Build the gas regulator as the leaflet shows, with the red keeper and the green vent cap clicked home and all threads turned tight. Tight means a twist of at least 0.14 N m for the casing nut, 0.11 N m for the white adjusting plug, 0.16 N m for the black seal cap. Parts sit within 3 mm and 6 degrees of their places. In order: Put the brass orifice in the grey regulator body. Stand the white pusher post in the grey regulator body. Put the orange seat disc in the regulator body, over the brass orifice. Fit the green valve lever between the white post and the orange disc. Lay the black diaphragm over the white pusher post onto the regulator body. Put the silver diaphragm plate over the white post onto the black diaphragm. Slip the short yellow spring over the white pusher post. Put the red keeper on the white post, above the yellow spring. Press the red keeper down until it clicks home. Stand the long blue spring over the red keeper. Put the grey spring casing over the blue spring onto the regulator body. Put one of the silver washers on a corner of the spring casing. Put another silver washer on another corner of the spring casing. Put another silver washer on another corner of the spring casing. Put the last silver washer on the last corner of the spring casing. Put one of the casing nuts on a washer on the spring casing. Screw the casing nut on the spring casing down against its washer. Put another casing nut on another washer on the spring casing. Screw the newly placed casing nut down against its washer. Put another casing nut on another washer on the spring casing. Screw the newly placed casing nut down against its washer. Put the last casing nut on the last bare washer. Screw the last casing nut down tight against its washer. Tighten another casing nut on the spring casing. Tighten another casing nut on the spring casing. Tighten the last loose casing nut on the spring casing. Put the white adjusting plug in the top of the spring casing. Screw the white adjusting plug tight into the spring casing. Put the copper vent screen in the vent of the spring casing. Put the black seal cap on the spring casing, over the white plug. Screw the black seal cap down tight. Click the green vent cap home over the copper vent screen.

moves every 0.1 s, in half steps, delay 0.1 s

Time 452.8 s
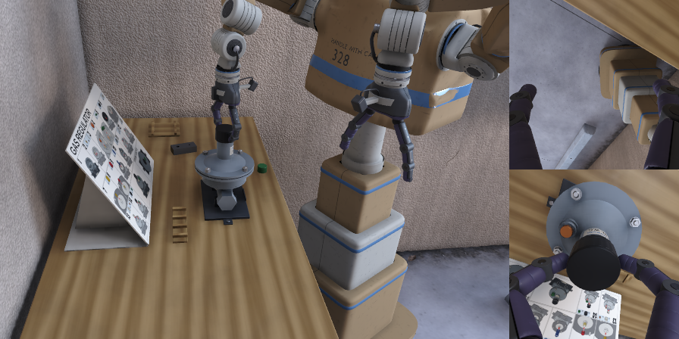C530 R490627520500600500551500414050t500466640i500533642e491534571 L564597441500600500437500577126t500575646i500426647e618517447

R500498503500492500500t500493502i500507501
R501498502500468500500t500497498i500503498e509492495
R503498503500426500500
R501496504499396498500t500500498
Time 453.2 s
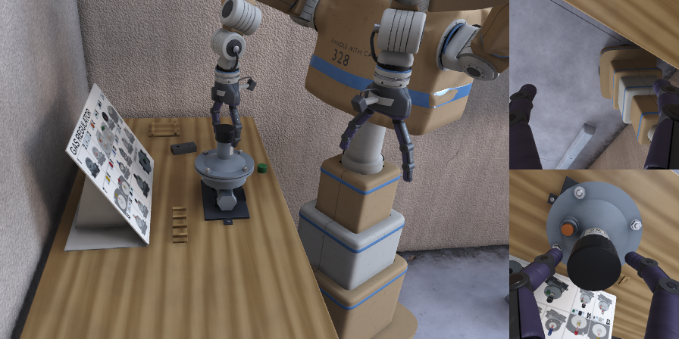C530 R490627520500600500561500421071t500456648i500543648e492533571 L564597441500600500436500577126t500575646i500426647e618517447

R500498503499386498500e503498497
R500498503500386500500e499504498
R501498504500384500500e499506496
R501496504500386500500
